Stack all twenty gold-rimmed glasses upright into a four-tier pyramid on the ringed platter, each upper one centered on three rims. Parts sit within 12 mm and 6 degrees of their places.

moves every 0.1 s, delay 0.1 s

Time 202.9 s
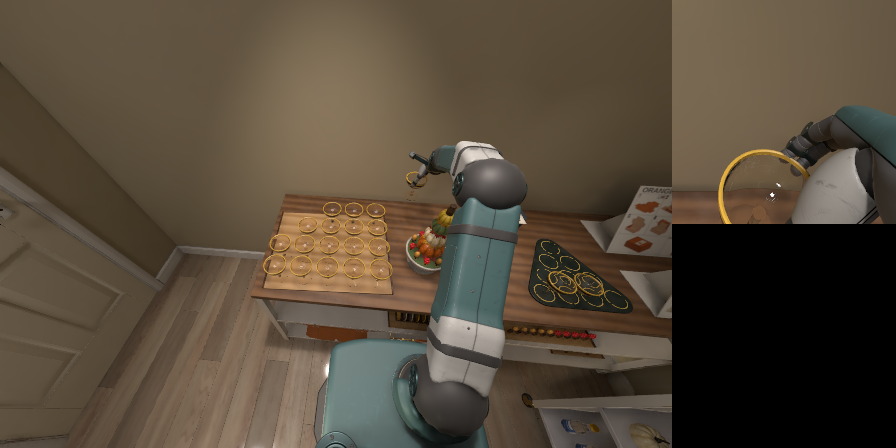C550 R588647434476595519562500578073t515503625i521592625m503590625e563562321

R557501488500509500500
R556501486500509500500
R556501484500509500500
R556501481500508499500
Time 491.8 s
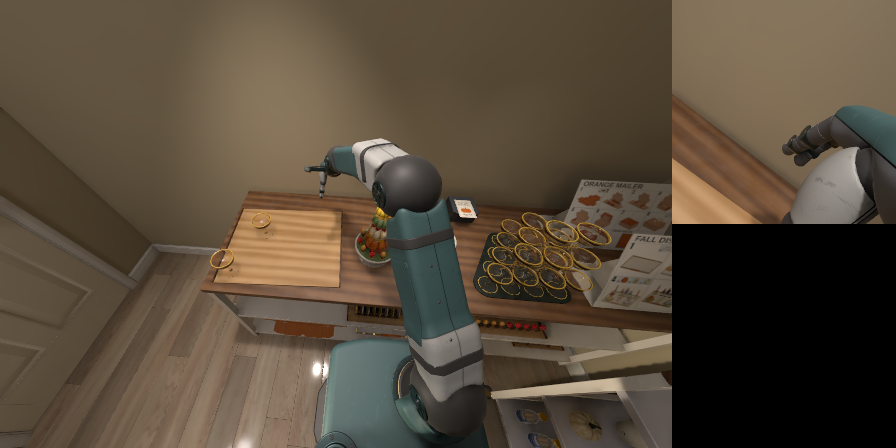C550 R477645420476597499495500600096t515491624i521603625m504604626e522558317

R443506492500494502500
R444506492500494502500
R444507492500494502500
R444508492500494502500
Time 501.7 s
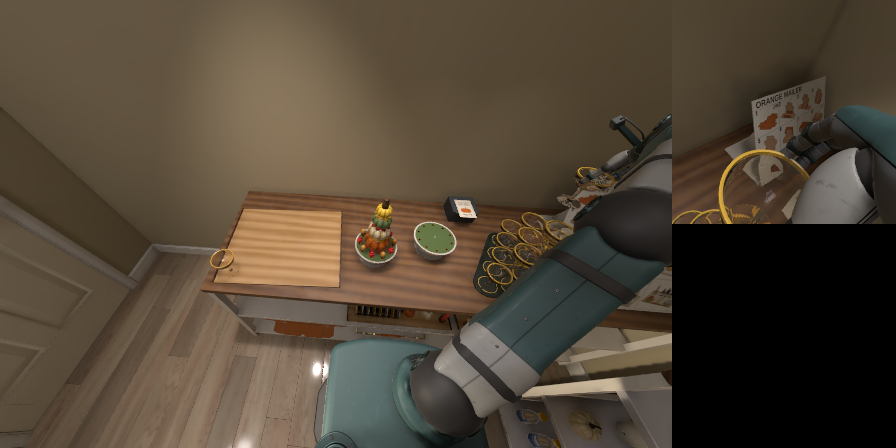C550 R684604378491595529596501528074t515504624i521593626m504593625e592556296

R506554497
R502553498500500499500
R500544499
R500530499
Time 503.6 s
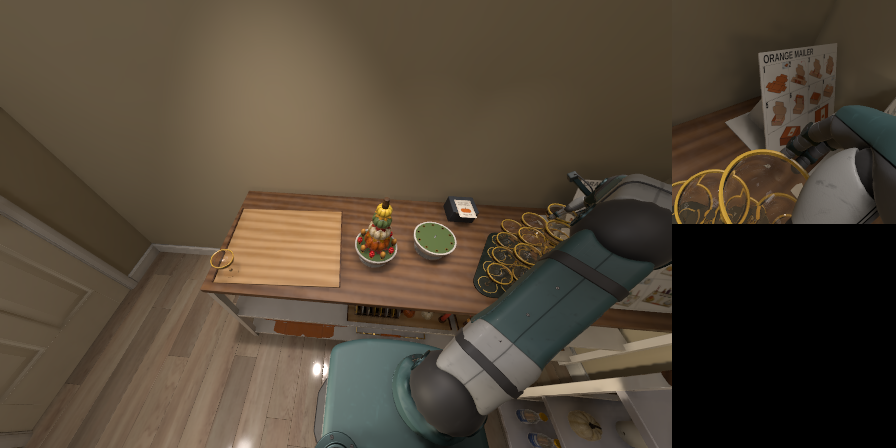C550 R686635377492595530596500527074t515504624i521593626m504592625e597561298

Rt500505500i500496500m500498500
Rt500499500i500501500m500501500
Rt500497500i500503500m500503500
Rt500495500i500505500m500505500
Rt501489500i500508500m500512500
Rt501489499i500505500m500509500
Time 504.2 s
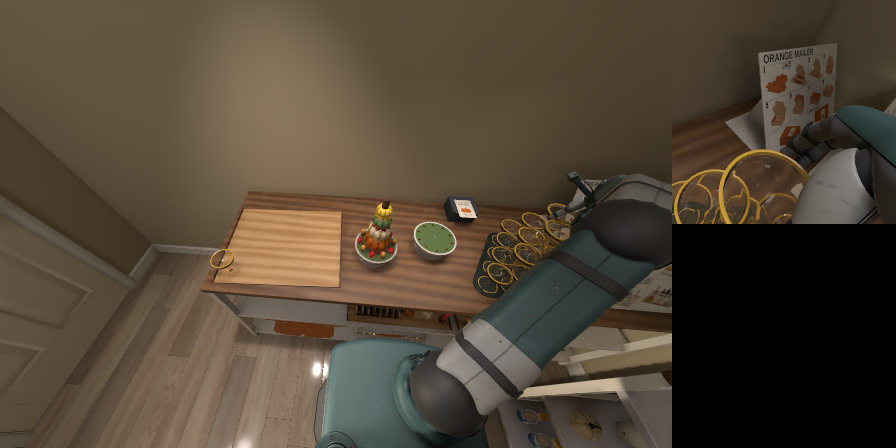C550 R686635377492595530596500527083t514499624i521598625m504596625e597561298

Rt501493500i500504500m500505500
hold
hold
hold
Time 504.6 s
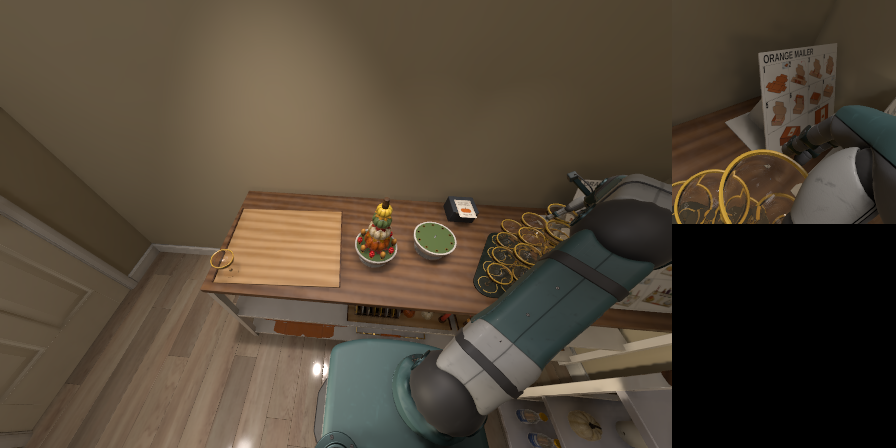C550 R686635377492595530596500527096t516490624i521603625m504604626e597561298

hold
hold
hold
R499500499
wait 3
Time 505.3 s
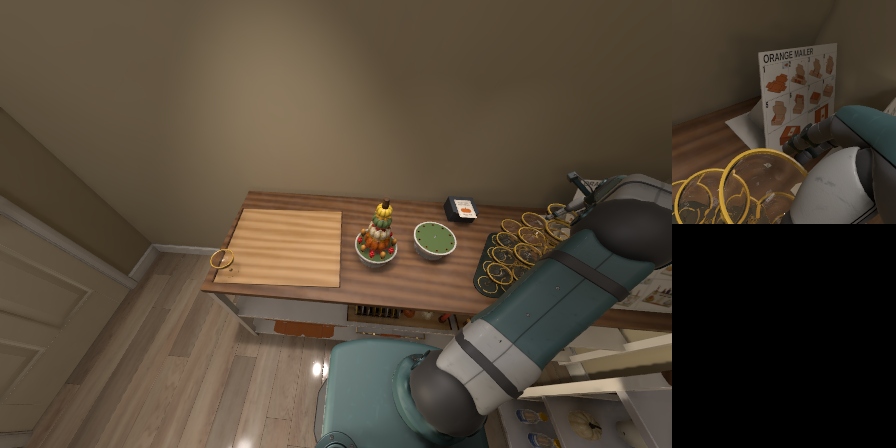C550 R686635376492595530596500527096t516490624i521603625m504604626e596560298

R499486500
R496471499
R484461496500499500500
R471460494500498500500
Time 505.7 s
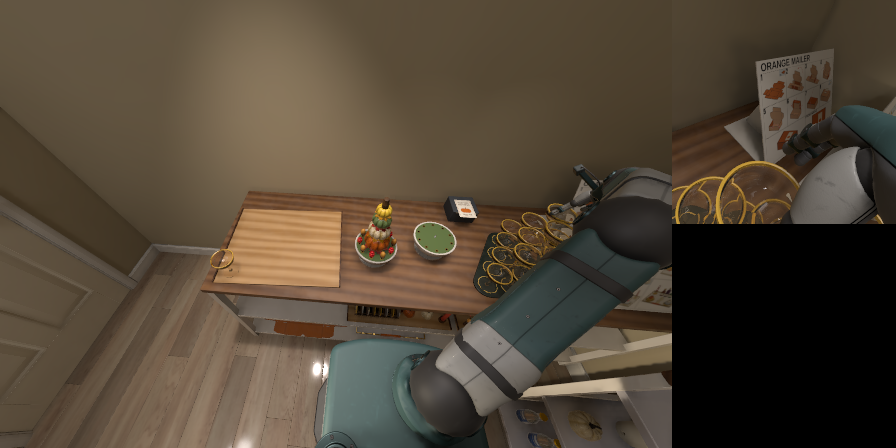C550 R681623375492595530596500528096t516490624i521603625m504604626e593556295

R459469491499496500500
R450482489499495500500
R446493489499495500500
R444501489499495501500
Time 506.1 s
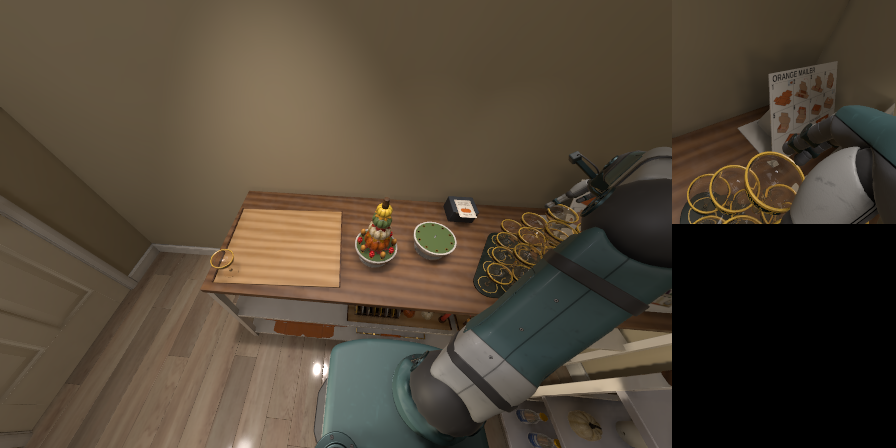C550 R663616371491595529594499534096t516490624i521603625m504604626e578542287

R443505489499494501500
R444506489499494500500
R444507490499493500500
R443507490499493501500
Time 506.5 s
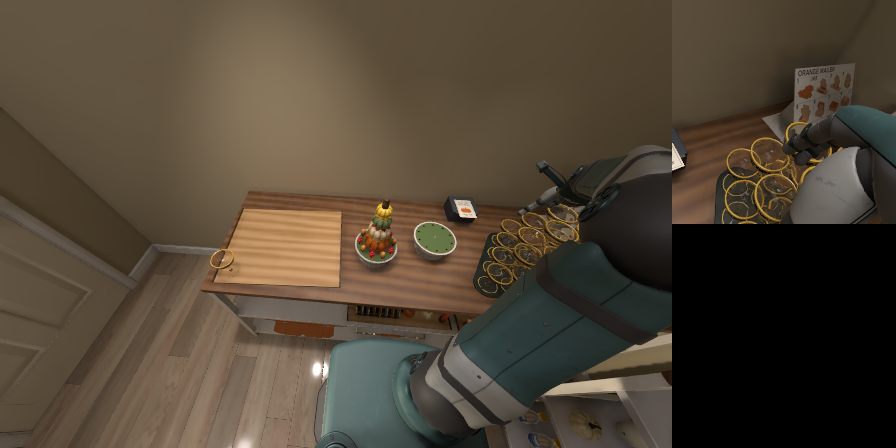C550 R639618366489595527591499542096t516490624i521603625m504604626e564534278

R443507490499493501500
R443507490499492501500
R443507491499491500500
R443507492499490500500
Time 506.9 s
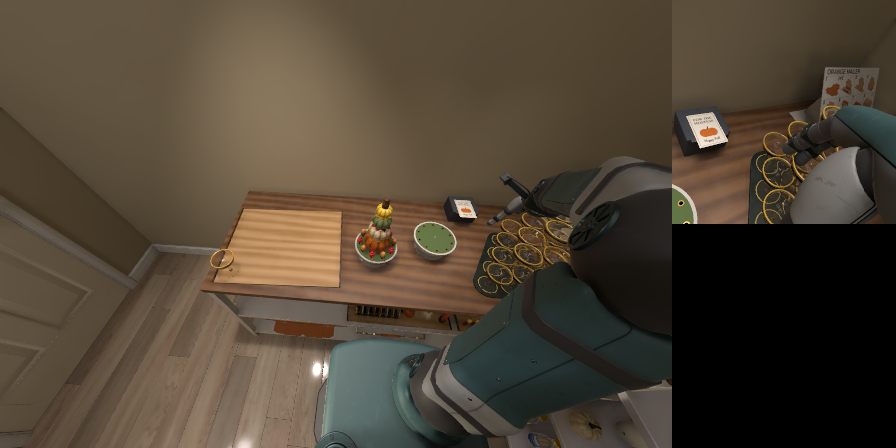C550 R615621360486596525585499552096t516490624i521603625m504604626e553531267

R442507493499490501500
R442507494499489501500
R442506495500488500500
R441506496500487500500
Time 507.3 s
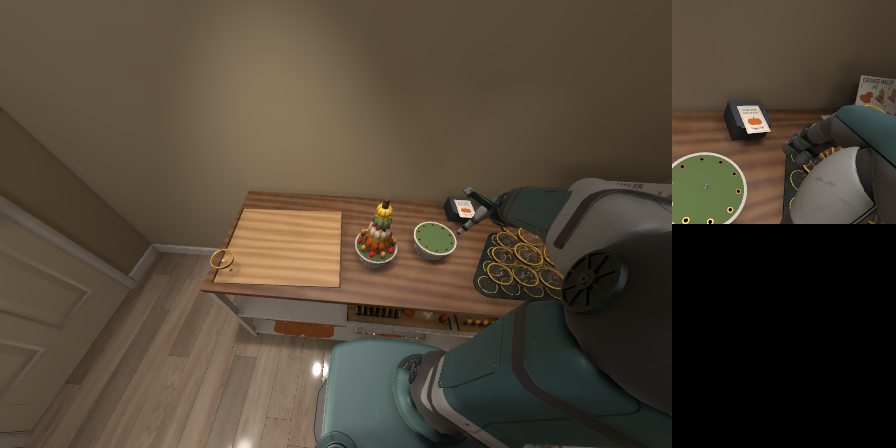C550 R591624356482596522576499565096t516490624i521603625m504604626e545530257

R441507496499486501500
R441507497499485501500
R440506498500485501500
R439506498500484501500
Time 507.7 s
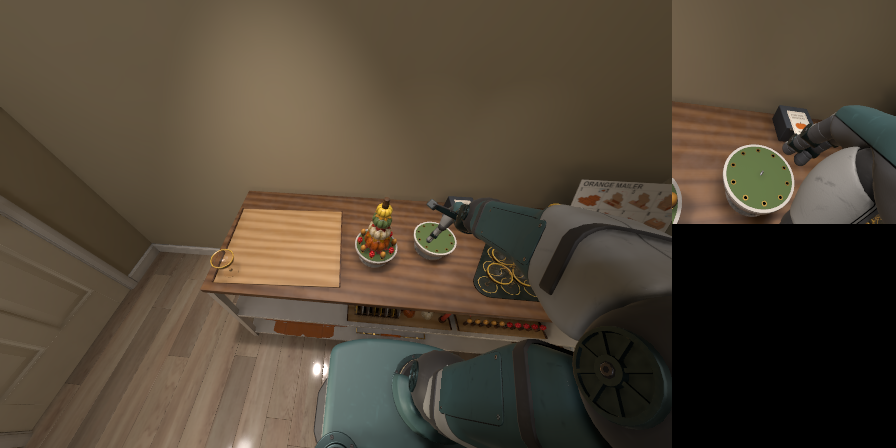C550 R567627354478596517561499580096t516490624i521603625m504604626e542530248

R439506499499483500500
R440506499499482500500
R439506500500482501500
R438506500500482501500
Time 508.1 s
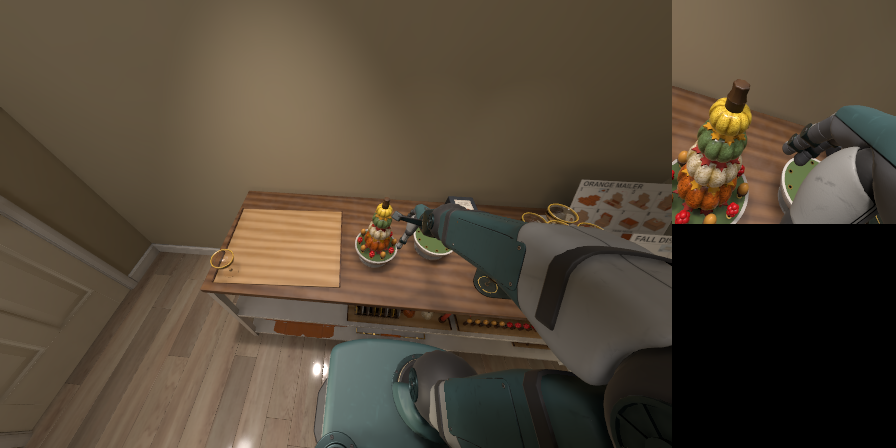C550 R543630352475596511538500592096t516490624i521603625m504604626e544530246

R438506500500482501500
R438506501500482501500
R438506501500482501500
R438507501500483501500
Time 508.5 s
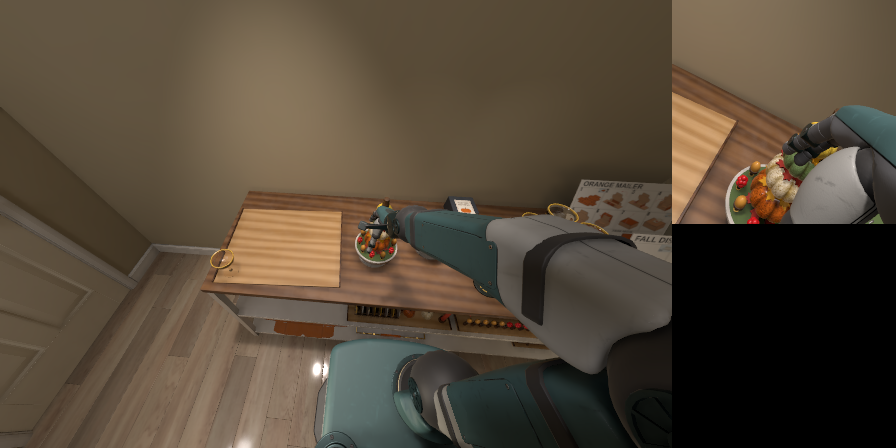C550 R519632352474596504513500599096t516490624i521603625m504604626e546530251

R438507501500484501500
R437506502500484500500
R438506502500485500500
R438506502500486500500
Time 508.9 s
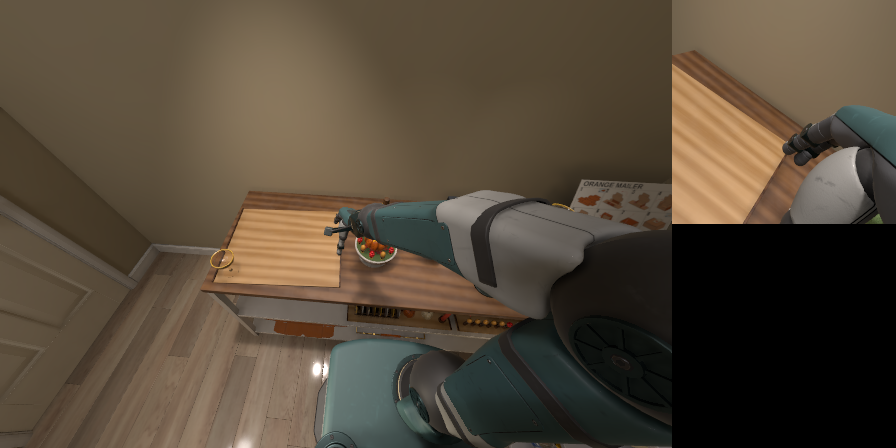C550 R494635352474597497490500600096t516490624i521603625m504604626e542530263

R438506503500487501500
R438506504500488501500
R438507504500488500500
R439507504500489500500
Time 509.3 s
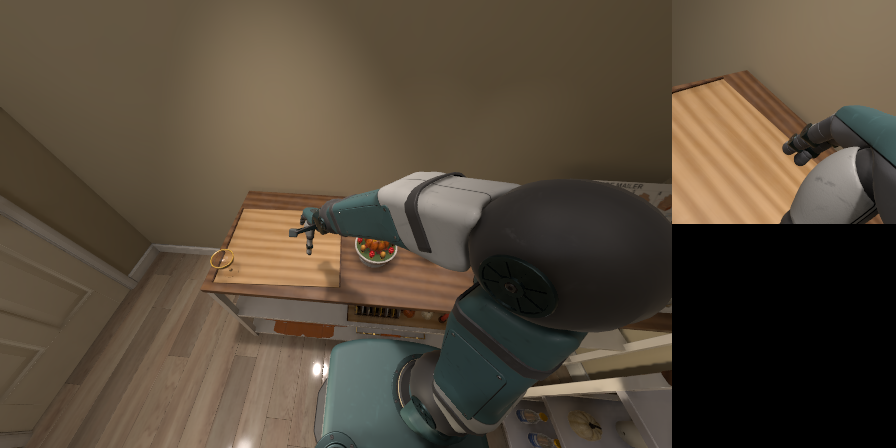C550 R469638353476597492472500596096t516490624i521603625m504604626e533532275

R440507505500490501500
R440507506501491501500
R440507506501491500500
R440507506500492500500
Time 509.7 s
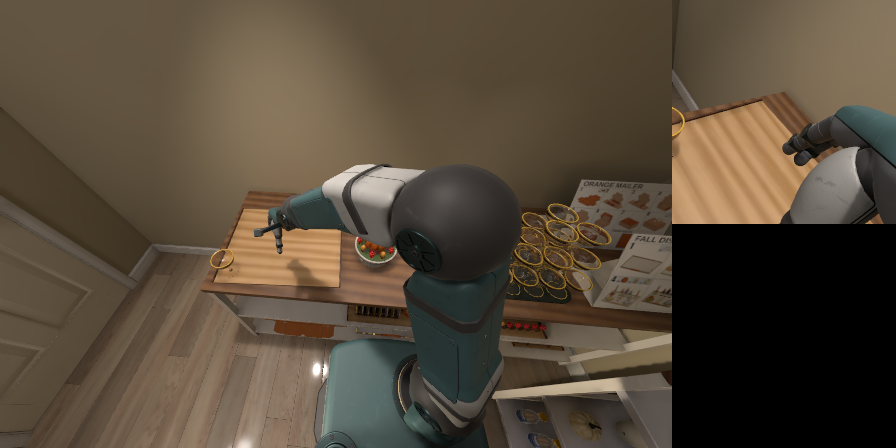C550 R445641356478597489459500591096t516490624i521603625m504604626e520538284

R440507507500493501500
R441507507501493501500
R442508507501493500500
R442510507500494500500
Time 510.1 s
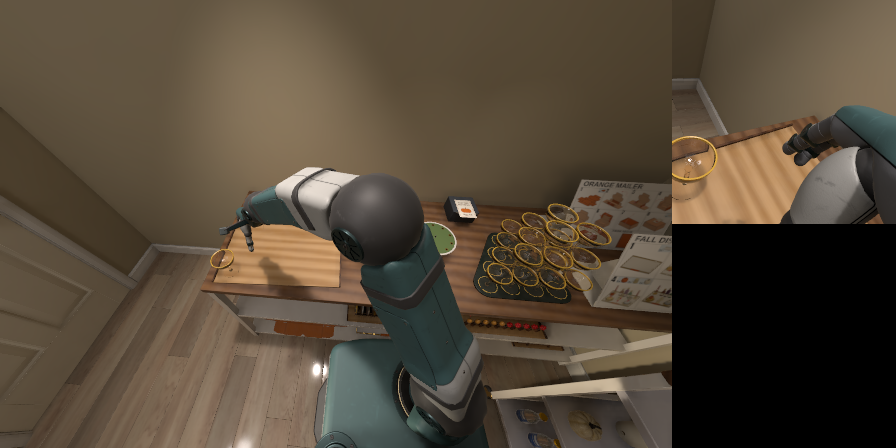C550 R420643358479597487449501586096t516490624i521603625m504604626e505548292

R443515507500495501500
R447522507501495501500
R453533506501496501500
R461542505500497501500
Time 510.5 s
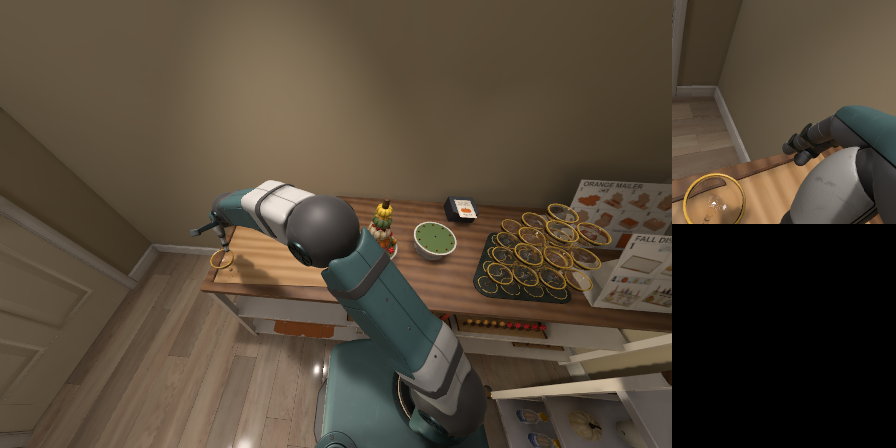C550 R398653361481597486443501582096t516490624i521603625m504604626e491563299

R471549503500498501500
R481551502501498501500
R490544502
R496533501
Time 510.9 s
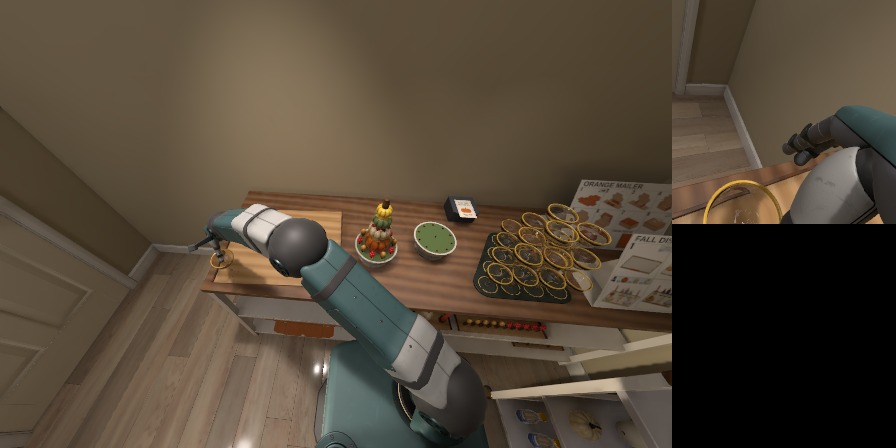C550 R389674362481597486441500580096t516490624i521603625m504604626e482580303

R499517500
R501506500
hold
hold
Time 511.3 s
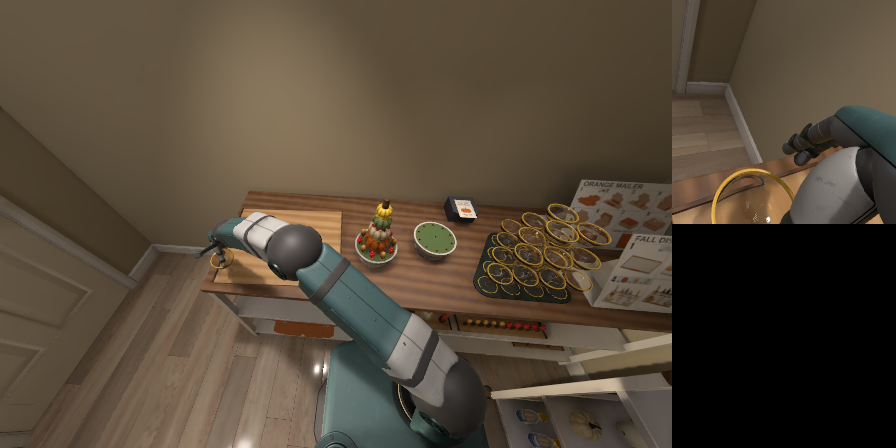C550 R389677362480597486441500580096t516490624i521603625m504604626e481582304

hold
hold
hold
R500500501
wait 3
R500508500
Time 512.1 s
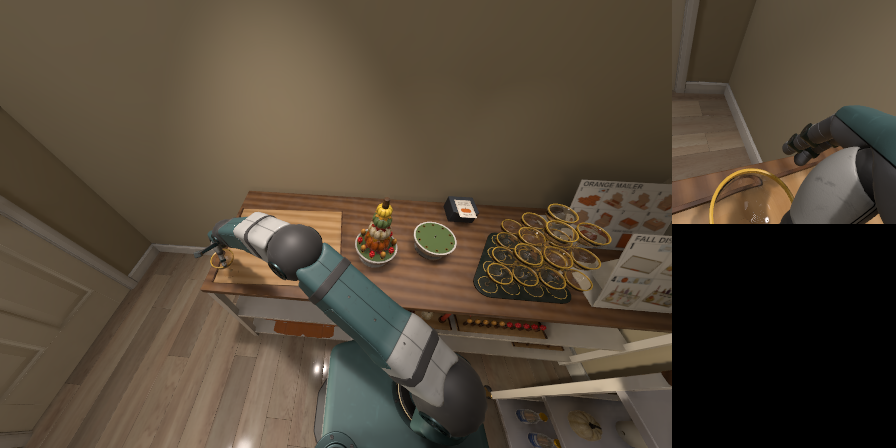C550 R389677362480597486441500581096t516490624i521603625m504604626e481583304

R500517500
R500521500
R500518500500500500500
R501510499
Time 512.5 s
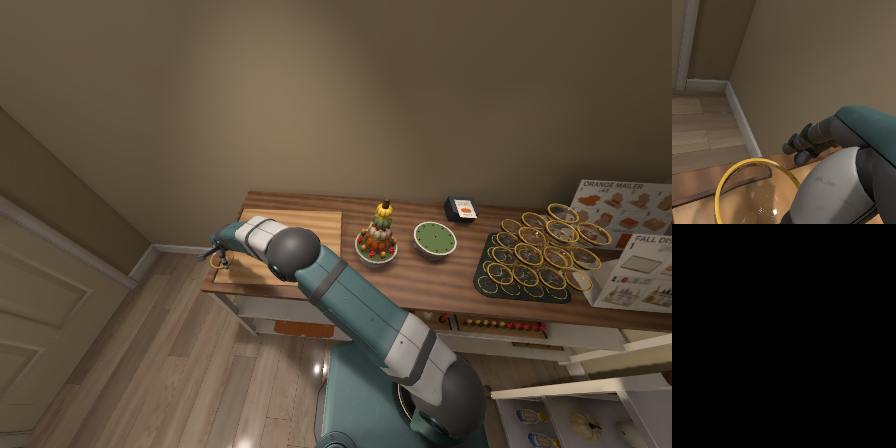C550 R389684362481597486441500581096t516490624i521603625m504604626e479588305

hold
R500500500
hold
hold
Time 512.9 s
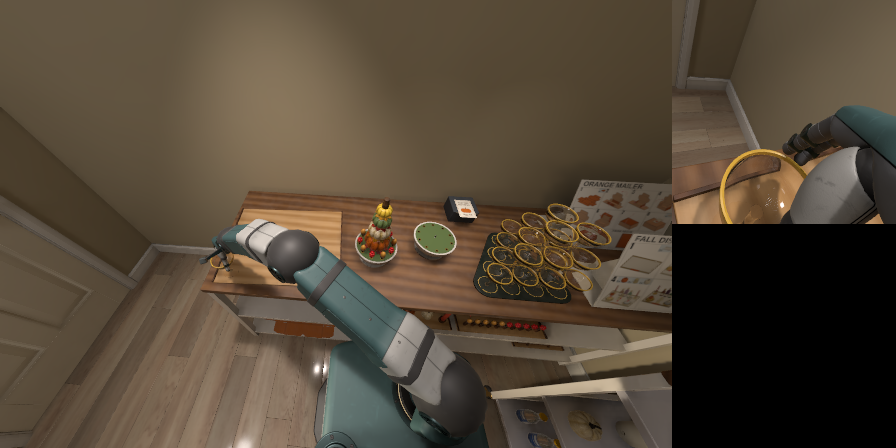C550 R389686362481597486441500580096t516490624i521603625m504604626e479588305

Rt500507501i500494501m500496500
Ri500493501
Ri500494500m500496500
Rt499504500i500497500m500495500
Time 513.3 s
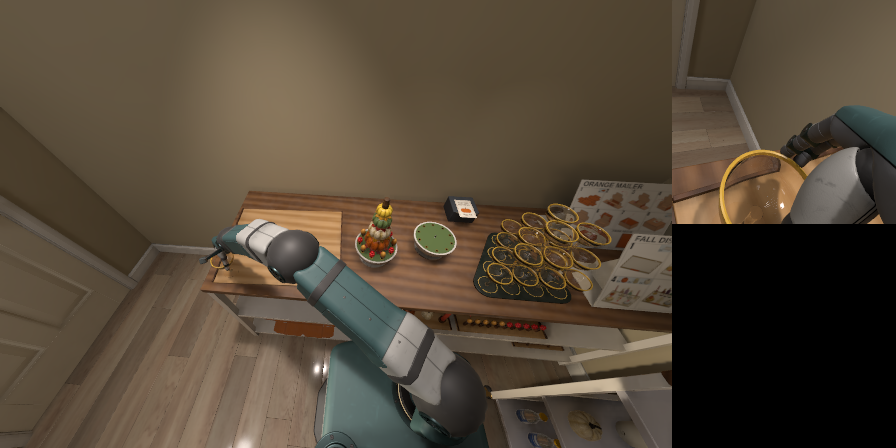C550 R389686362481597486441500581085t516497625i521596626m504599625e479588305

Rt499503500i500497500
Rt499503500i500496500m500495500
Rt500503500m500495500
Ri500500499m500495500
Rt500498500i500502500m500495500
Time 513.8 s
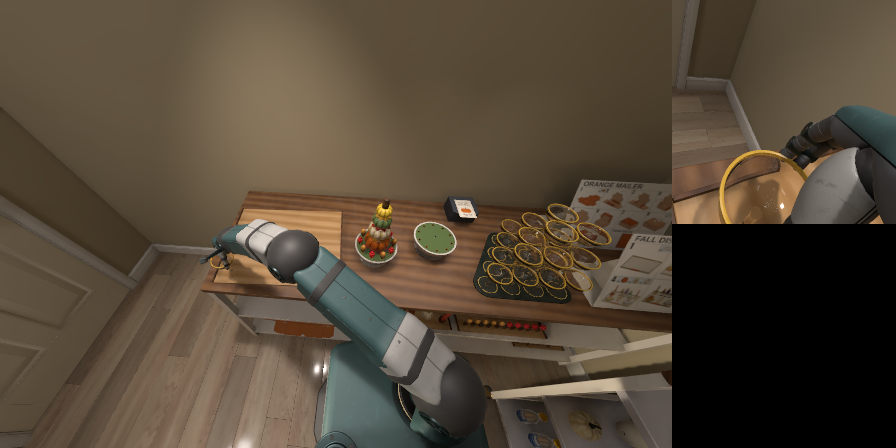C550 R389686362481597486441500581078t515500625i521593625m504593625e479588305

Rm500495500
Rt500502500i500496501m500499500
Rt501511501i500491501m500498500
Rt501518500i499487500m500496499
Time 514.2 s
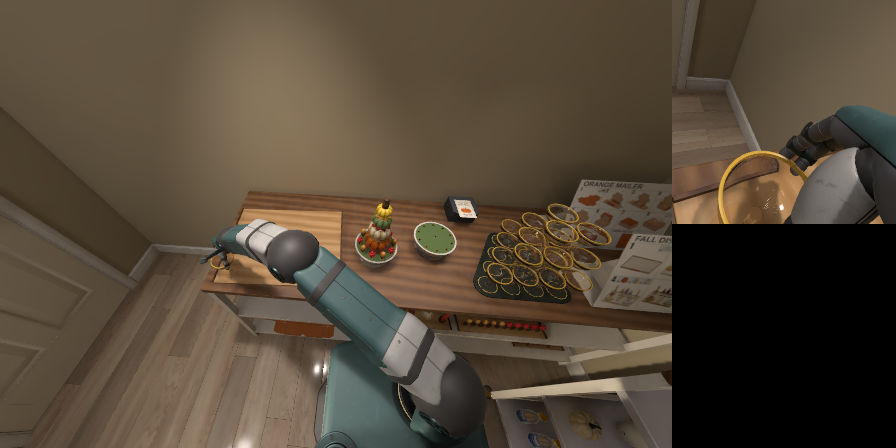C550 R389686362481597486441500581076t515501625i521592626m504591626e479588305

Rt501519500i499487500m500493499
Rt500518500
Rt500518500i500487500m500493500
hold
Rm501493500
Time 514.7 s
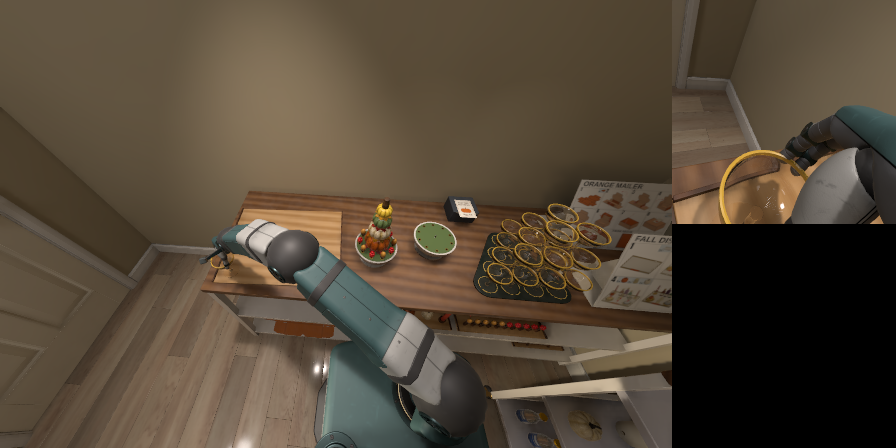C550 R389686362481597486441500581074t515501625i521591625m504589625e479588305

hold
R501497500
R501485500
R500470500
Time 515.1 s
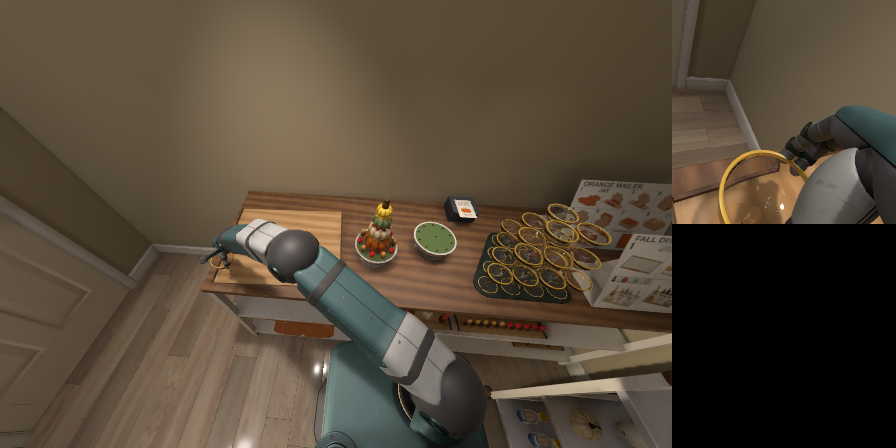C550 R389683362481597486441500581074t515501625i522590625m504589625e480586305

R501455500
R502446500
R503443500
R503442500
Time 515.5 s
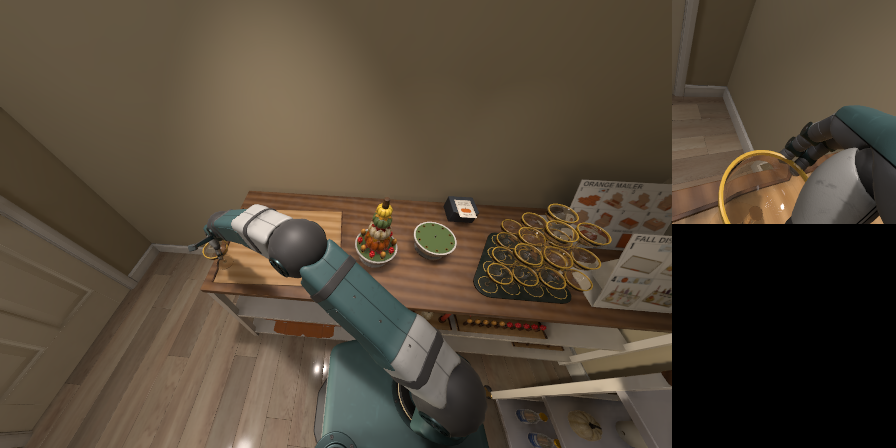C550 R389662362480597486441500581074t515501625i522590625m504589625e484574302

R505443500
R506443500500501500500
R508443500
R510443500
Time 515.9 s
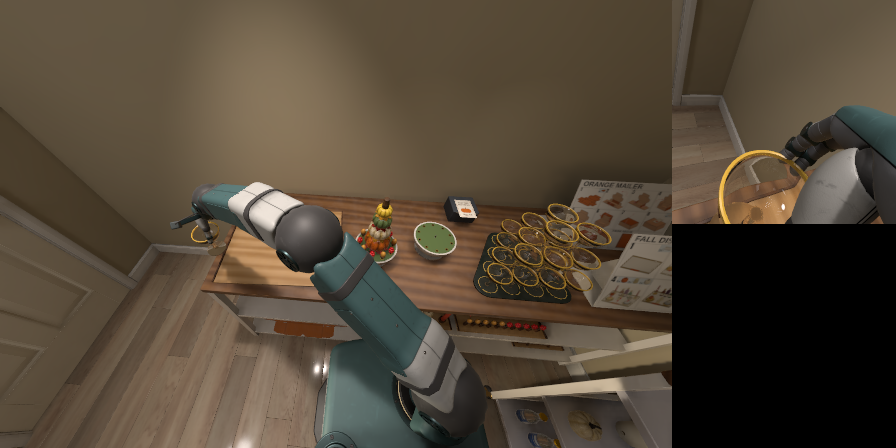C550 R392638362480597486442500581074t515501625i522590625m504589625e491563298

R512444500500501500500
R515445500499502500500
R519446500499502500500
R524449500500502500500
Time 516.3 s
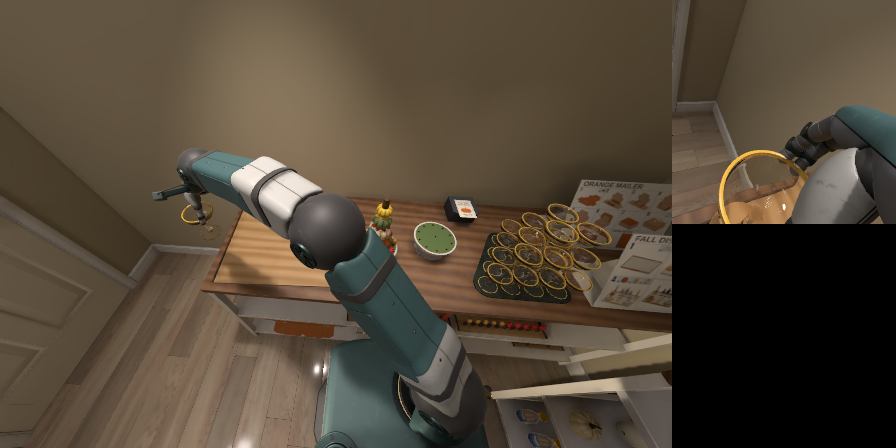C550 R398614362480597486444500583074t515501625i522590625m504589625e498554294

R532455500500503500500
R540461501500504500500
R548472501500505499500t502519500i499488500
R553484501499506499500
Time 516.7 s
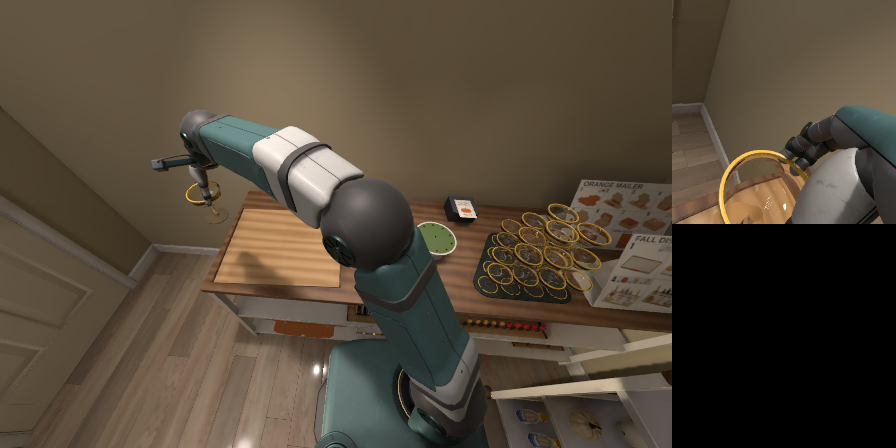C550 R415597363479597488449499586074t515501625i522590625m504589625e510543288

R556492501499507500500
R557496502500507500500
R558496502500508499500
R558496502500508499500
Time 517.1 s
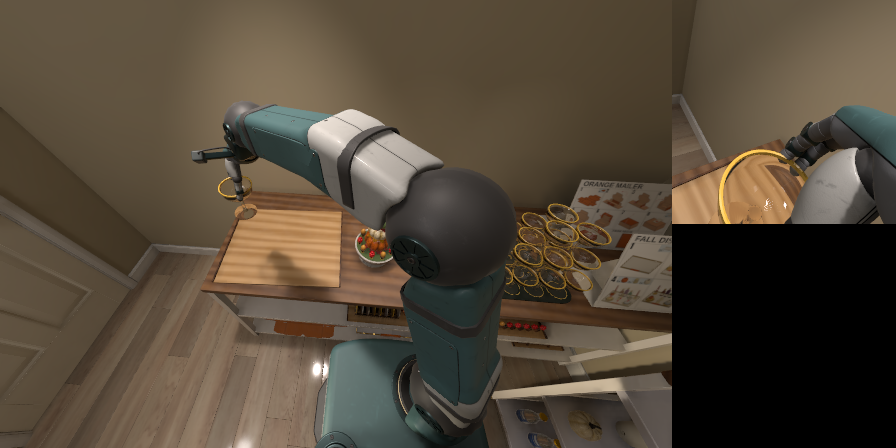C550 R439595363477597490459500591074t515501625i521591625m504589625e525535279

R558497502500509499500
R558497502500509499500
R559496502499510499500
R559496502499511499500
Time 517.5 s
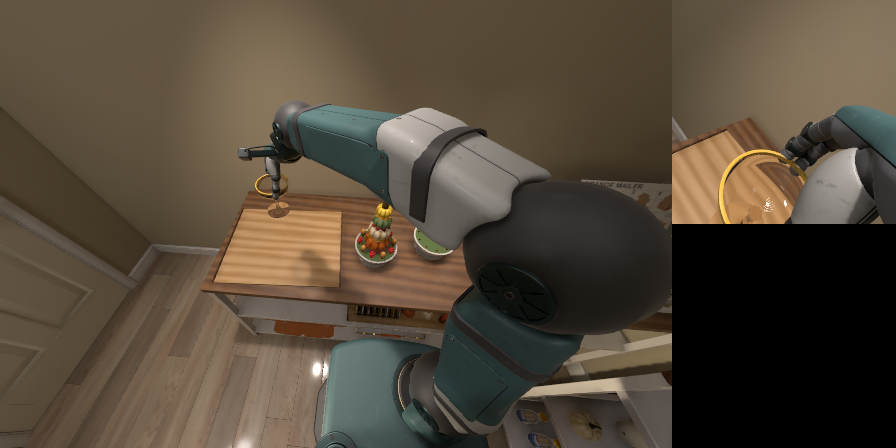C550 R463593364476597493471500596074t515501625i521591625m504589625e537531269

R559496502500511499500
R559496502500511499500
R560496502500512499500
R560497503500513500500
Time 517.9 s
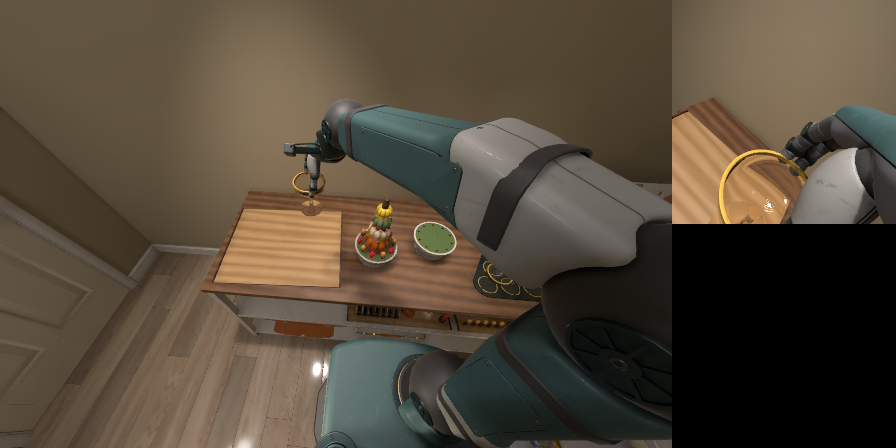C550 R487592364476597497488500599074t516501625i521591625m504589625e545530258

R560497503500513500500
R560496502500513499500
R560496502500514499500
R561496502500514499500
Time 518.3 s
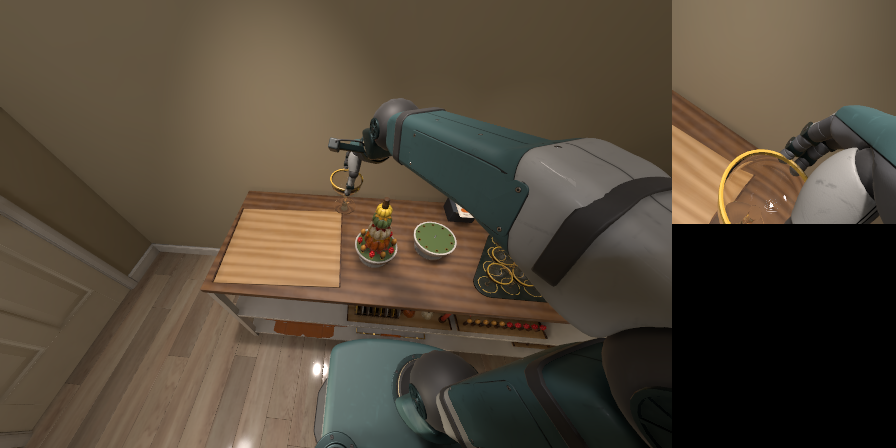C550 R512590365475597502508500600074t516501625i521591625m504589625e547530249

R561496502500515499500
R561496501500515499500t500519500
R561496501500515499500
R561496501500515499500
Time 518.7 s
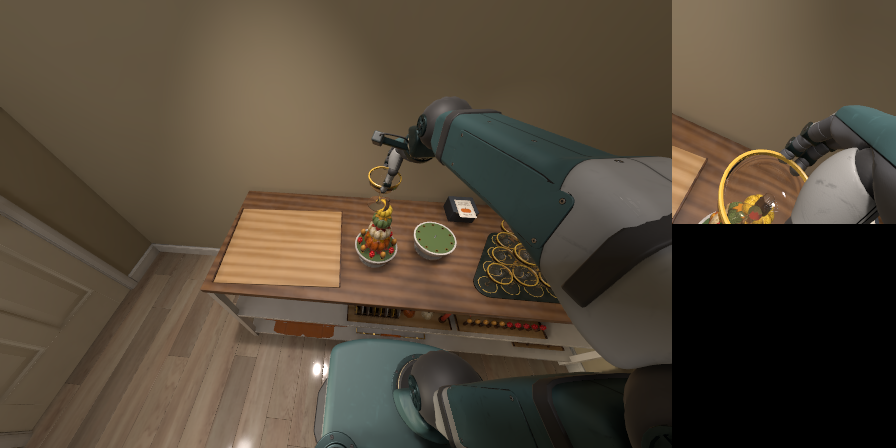C550 R536589365476597507529500596074t515501625i521591625m504589625e545531245

R561496500500516499500
R562496500500516500500
R562496500500515499500
R562496499499514499500
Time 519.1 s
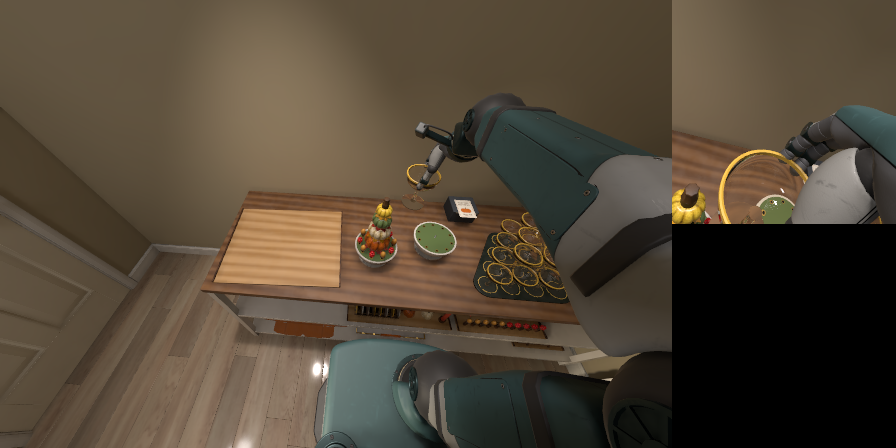C550 R561587366478597512550500586074t515501625i521591625m504589625e542530246

R562496499500514499500
R562496499500514499500
R562496498500514499500
R561497498500513500500
